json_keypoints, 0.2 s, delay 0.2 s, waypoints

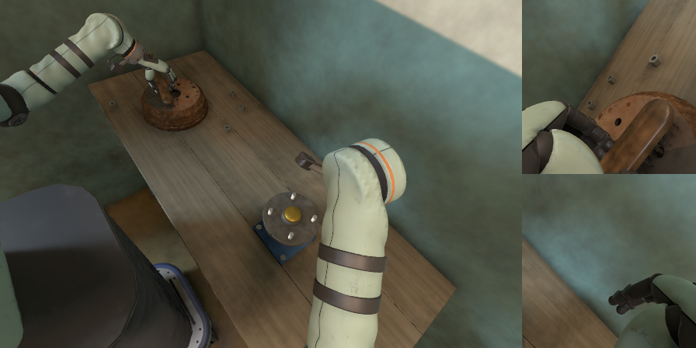R 539 -200 224, 0 0 -100, 100 0 0, 81, tips 13 -10 103, 18 89 104, 3 90 105. L 450 432 96, 0 0 -100, -95 33 0, 23, tips 18 -22 104, 15 -58 105, 3 -57 105. Base. Camera 234 -257 632, 41 40 -82, 78 -61 10
{"right": {"points": [539.7, -199.4, 344.3, 489.2, -199.9, 224.4, 589.8, -199.8, 224.2], "thumb": [12.6, -10.3, 103.3], "index": [17.8, 89.0, 104.3], "middle": [3.4, 89.6, 105.3]}, "left": {"points": [450.1, 432.4, 216.4, 430.0, 439.0, 96.4, 470.3, 425.1, 96.5], "thumb": [17.9, -22.1, 103.7], "index": [14.8, -57.8, 105.1], "middle": [3.0, -56.8, 105.0]}, "base": [0.0, 0.0, 0.000]}

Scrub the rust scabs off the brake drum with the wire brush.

{"right": {"points": [539.4, -200.9, 344.1, 489.0, -200.9, 224.2, 589.6, -201.0, 224.0]}, "left": {"points": [434.5, 390.3, 213.8, 421.2, 393.9, 93.8, 447.6, 384.8, 93.9], "thumb": [18.0, -59.7, 84.7], "index": [16.8, -30.1, 93.5], "middle": [3.1, -42.9, 99.5]}, "base": [0.0, -0.2, -0.001]}
